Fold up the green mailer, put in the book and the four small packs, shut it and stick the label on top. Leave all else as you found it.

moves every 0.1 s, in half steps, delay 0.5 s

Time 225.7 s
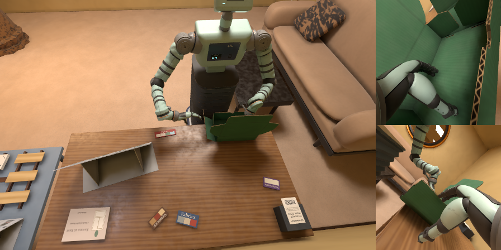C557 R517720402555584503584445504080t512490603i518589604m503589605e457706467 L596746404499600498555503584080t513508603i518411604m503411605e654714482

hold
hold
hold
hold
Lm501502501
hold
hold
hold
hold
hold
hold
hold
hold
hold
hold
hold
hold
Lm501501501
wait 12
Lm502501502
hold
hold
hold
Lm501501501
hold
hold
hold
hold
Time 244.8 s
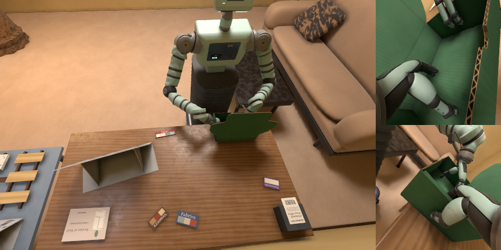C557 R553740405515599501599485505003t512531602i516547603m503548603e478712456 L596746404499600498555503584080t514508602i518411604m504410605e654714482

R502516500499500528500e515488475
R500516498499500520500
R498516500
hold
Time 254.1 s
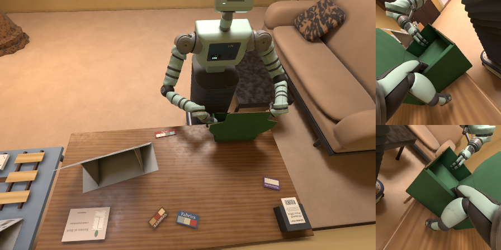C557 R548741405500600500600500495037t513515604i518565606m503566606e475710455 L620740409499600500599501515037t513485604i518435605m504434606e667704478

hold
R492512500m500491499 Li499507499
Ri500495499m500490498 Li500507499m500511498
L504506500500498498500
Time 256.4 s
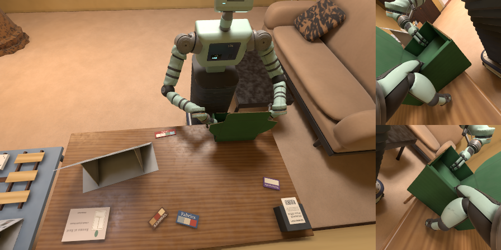C557 R548744404501600500600499496036t513515604i518563606m503564606e475710455 L619743408499600500599501516033t513485604i518439605m504438605e665705478

R484510467500498502500m500488496 L495508476i499502499m500508498
R489514485 L503512490m500508499
R490516497i499496499 L506516498500498498500i500501500
R490520499 L506518500
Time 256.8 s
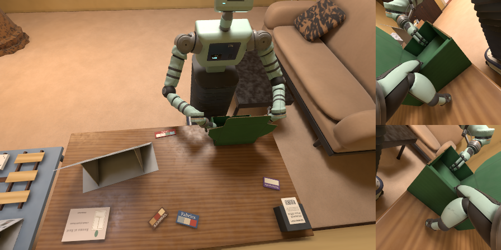C557 R545743395501600500600499498036t513515604i518563606m504564606e478708450 L616744401498600500598502518033t513485604i518439605m504438605e661705471

R492520498m499489497 L504518500m499507498
R496518498500502504500 L500516500i500501500
R498516500 L498514500
R502516500i500498500 L494514500i500499500m500505499
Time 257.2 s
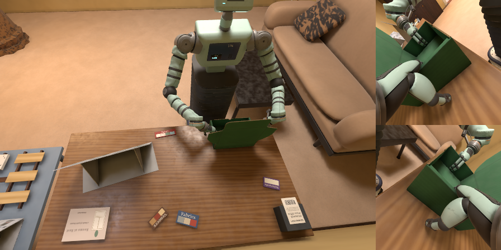C557 R544744391501600500600499499035t513515604i518562605m504563605e479706447 L615744397498600500598502518033t513485604i517438605m504438605e658704468

R502514500m500491497 Li500498500
Ri500501500m500493498 L496512500m500503500
Ri500503500m501494498 Lm500501500
Rm501495498 L498512500
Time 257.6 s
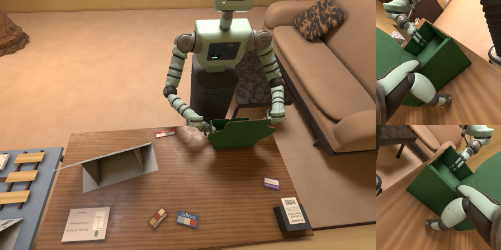C557 R545744391501600500600499499033t513515604i517561605m503561605e480706447 L614744397498600500598502519032t513485604i518439605m503440605e658704468

Rm501496499 Lm501499500
R504500500m500497499 L492498500
R514478501 L480476499m501498500
R518444501m500498500 L480444499m500497500e509482484
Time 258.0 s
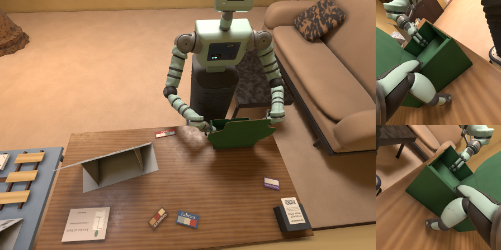C557 R545744391501600500600499499032t513515604i517561605m503560604e480706447 L614744397498600500598502519033t513485604i518437605m503441605e658704468

R510412504m500503501 L488412501e519468479
R498398506m500505501 L500398506e529456475
R486400503m500505501 L514400507
R484430499 L516430503
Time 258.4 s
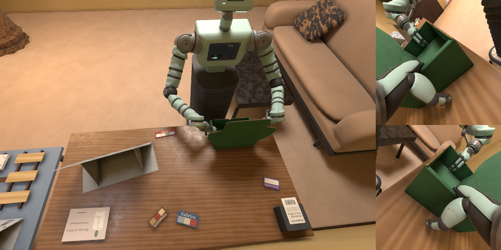C557 R547742391500600500600500499032t513515604i517563605m504557603e480706446 L612742397499600500598501519033t513485604i518437605m504440605e658704467

R492472500m500502501 L508472500
hold
L500502502500500500500
hold
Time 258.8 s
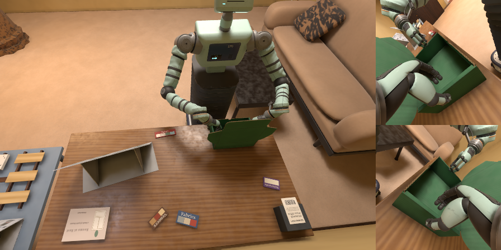C557 R547721391500600499600500498034t513515604i517563605m504561604e475697440 L612721397500600500598500519035t513485604i518437605m504437605e664696463

hold
R487500519500504500500 L497500522500494500500
R468500548500512500500e458512534 L493500550500486500500
R457498568500518500500e445516551 L492498570500482500500
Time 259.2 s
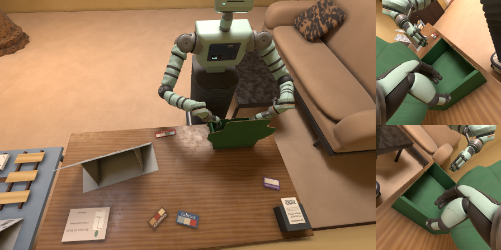C557 R546717391500600500600500498035t513515604i517563605m504563605e474695438 L613717397500600500598500519035t513485604i518437605m504437605e666693462

R454498572500520500500 L492496576500482500500
R454498570500518500500 L494498576500482500500
R455500568502518500500 L494500574502480500500e523508555
R457500568502518500500 L494500572502480500500
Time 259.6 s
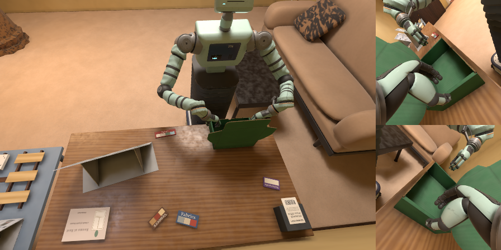C557 R541716398500600500600500492035t513515604i517563605m504563605e469696442 L612716404500600500597500526035t513485604i518437605m504437605e669694467

R457500568502518500500 L494500570502482500500
R467500552502514500500e464494548 L495500554502488502500
R485502523 L497500524
L500502504500498500500
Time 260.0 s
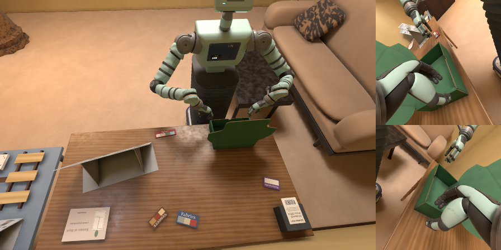C557 R532715411500600499598500479035t513515604i517563605m504563605e456698456 L611715419500600499592500538035t513485604i518437605m504437605e675697480

hold
hold
hold
hold
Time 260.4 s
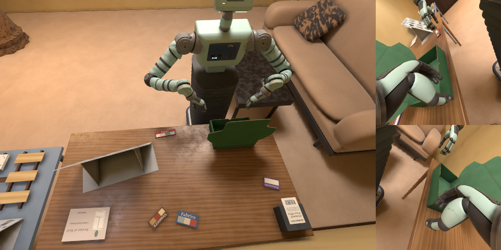C557 R526715422500600499595500470035t513515604i517563605m504563605e448697467 L610715430499600499588501547035t513485604i518437605m504437605e678697489

R498502504 L500502504
R498502504
hold
hold
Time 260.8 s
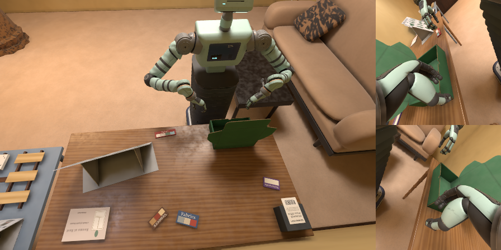C557 R526715421500600500595500470035t513515604i517563605m504563605e448697467 L610715429500600500588501548035t513485604i518437605m504437605e678697489

R500500502e494488494 L500500502
R502488502e475446485 L500488502e527448489
R502472502498500500500e461400478 L500472502e543396484
R500458502e465380480 L500458502e539378486
R498450502e473380483 L502450504e529380487
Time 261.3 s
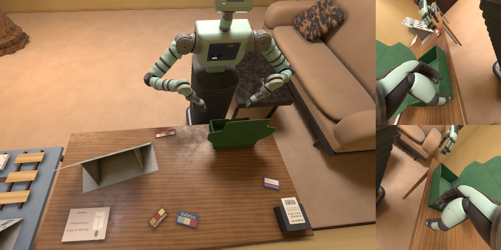C557 R526715422500600500595500470035t513515604i517563605m504563605e448697467 L610715429500600500588501548035t513485604i518437605m504437605e678697489

R498450502e481392485 L502450504e521392489
R500460502e490414492 L500460502e510414493
R500464500e494420494 L500464500e506420494
R500470500e496424496 L500470500e504424494
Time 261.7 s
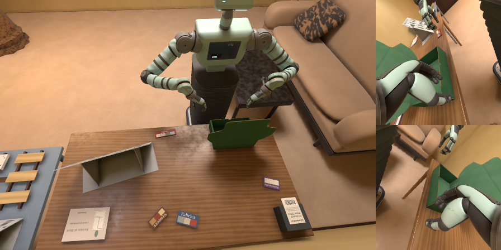C557 R526710421499600499595500470035t513515604i517563605m504563605e442679463 L610710429500600499588500548035t513485604i518437605m504437605e684679487

R500486502e496440496 L500486500e502440496
Re498466494 Le502468494
R500502502502500500500
hold
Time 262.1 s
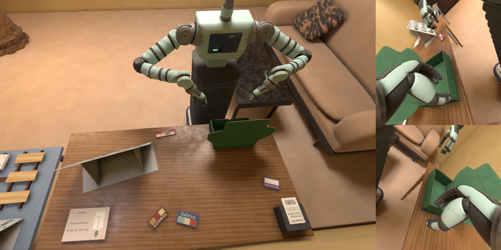C557 R526699422499600499595500470035t513515604i517563605m504563605e439659461 L610699430500600499588500548035t513485604i518437605m504437605e688659486

hold
hold
B500498504
B501490514
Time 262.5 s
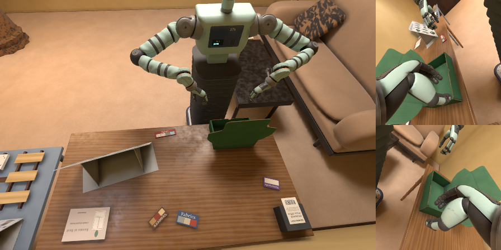C557 R526697422500600500595501470035t513515604i517563605m504563605e439651461 L610696429500600500588500548035t513485604i518437605m504437605e688652485

B502479527
B503469541
B505461553
B506454562
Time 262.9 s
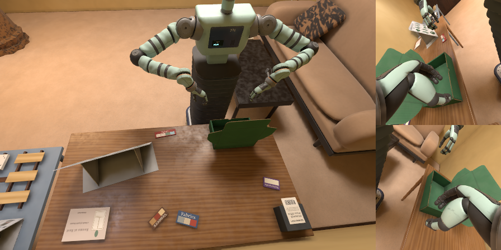C557 R526696421499600500596501471035t513515604i517563605m504563605e439651460 L610696429500600500588501548035t513485604i518437605m504437605e688652486

B507449568
R500502500 B508448571
B508448570
B507451566
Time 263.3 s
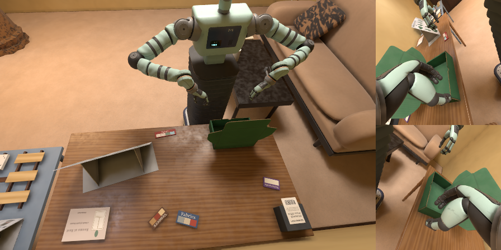C557 R525696415499600500598501482035t513515604i517563605m504563605e433651443 L608696433500600499581501558035t513485604i518437605m504437605e678652498

B506456560
B504463550
B503472537
B502482523
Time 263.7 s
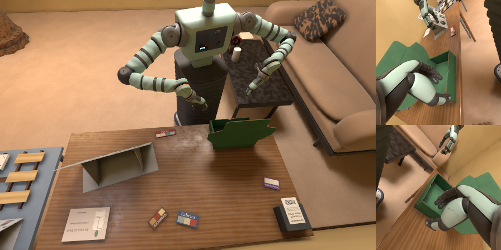C557 R524696405500600500600500501035t513515604i517563605m504563605e430651411 L602696438500600499569500572035t513485604i518437605m504437605e656652517

B501493510
hold
hold
hold
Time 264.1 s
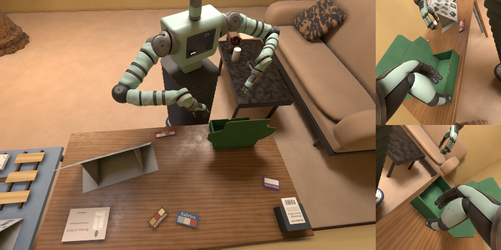C557 R525696394500600500598500519035t513515604i517563605m504563605e431651388 L596696441500600500555500584035t513485604i518437605m504437605e638651528

hold
hold
hold
hold
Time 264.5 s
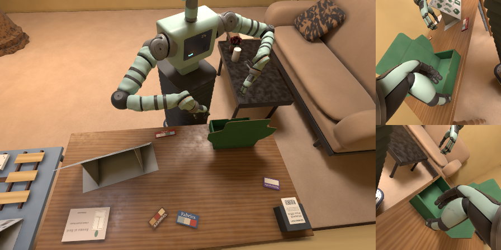C557 R527696394499600500598501521035t513515604i517563605m504563605e432651385 L596696443500600499553501585035t513485604i518437605m504437605e636651529

hold
E498500
E485497
E459493
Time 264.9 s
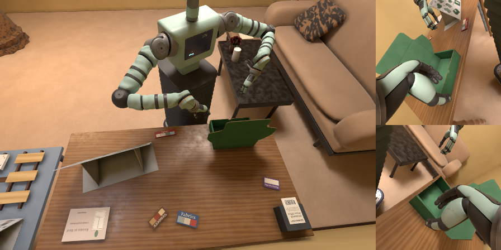C557 R526696394500600500598500521035t513515604i517563605m504563605e431651385 L596696442500600499553500585035t513485604i518437605m504437605e636652529

E427488
E396483
E372480
E357477
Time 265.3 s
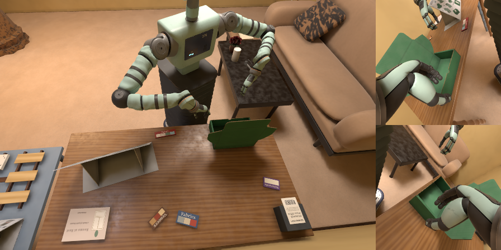C557 R526696394499600500598501521035t513515604i517563605m504563605e431651385 L596696442500600499553501585035t513485604i518437605m504437605e636652529

E353477
E361478
E379481
E406485
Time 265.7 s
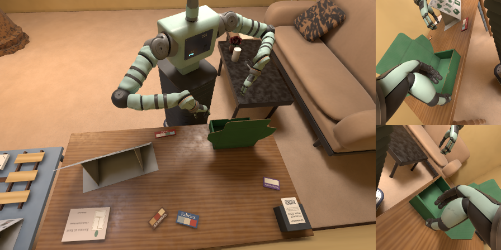C557 R526696394499600500598501521035t513515604i517563605m504563605e431651385 L596696442500600499553501585035t513485604i518437605m504437605e636652529

E440490
hold
hold
hold
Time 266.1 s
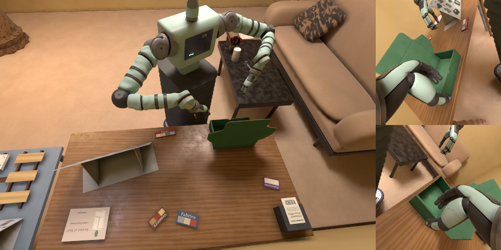C557 R526696394499600500598501521035t513515604i517563605m504563605e431651385 L596696442500600499553501585035t513485604i518437605m504437605e636652529

hold
hold
hold
hold
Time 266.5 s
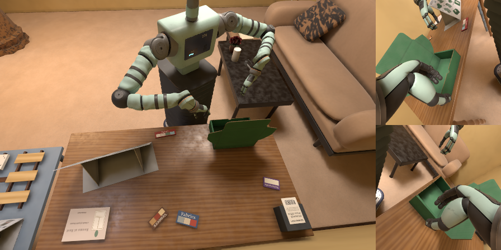C557 R526696394499600500598501521035t513515604i517563605m504563605e431651385 L596696442500600499553501585035t513485604i518437605m504437605e636652529

Re501522507
Re504558520
Re508576529
Re516582536
Re526584541
Re534582545
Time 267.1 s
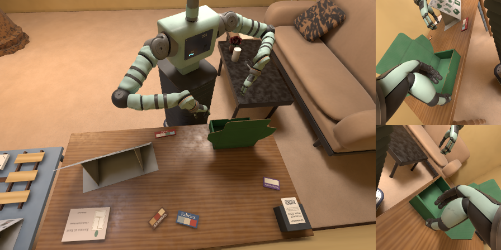C557 R526696394499600500598500521035t513515604i517563605m504563605e431654386 L596696442500600499553501585035t513485604i518437605m504437605e636652529

Re538574544
hold
Re511510504
hold
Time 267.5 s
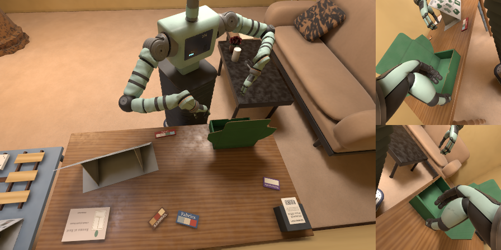C557 R526696394500600500598500521035t513515604i517563605m504563605e434672394 L596696442500600499553501585035t513485604i518437605m504437605e636651529

hold
R468496480502514506500t500498500i501503500m500502500
R438492458506528511500t500496500i501504500m500504500
R428492453506534511500e443462500
